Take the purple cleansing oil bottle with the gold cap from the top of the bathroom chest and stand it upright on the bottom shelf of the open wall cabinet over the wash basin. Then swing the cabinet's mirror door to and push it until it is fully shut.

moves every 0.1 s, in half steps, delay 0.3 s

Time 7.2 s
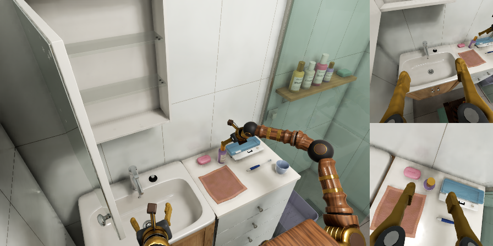C538 R560727496470581550586500551070e638672418 L473675356479550584592482534100e461704264

R503502496
R500510500
R497520506
R491538515
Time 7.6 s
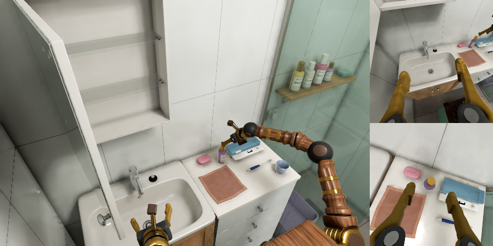C538 R560727496470581550586500551070e638673418 L473675355479550584592482534100e461705265

R487554526502500500500
R483568533
R481572537
R481566533
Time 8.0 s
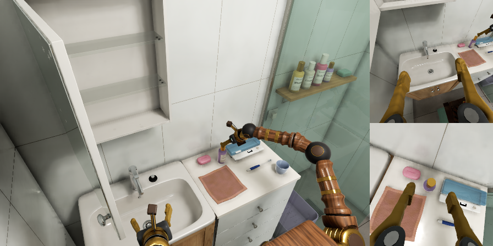C538 R559731498470581550586500551070e636675419 L473675355479550584592482534100e461705265

R485554526502498500500
R489540516
R494526509
R498514502
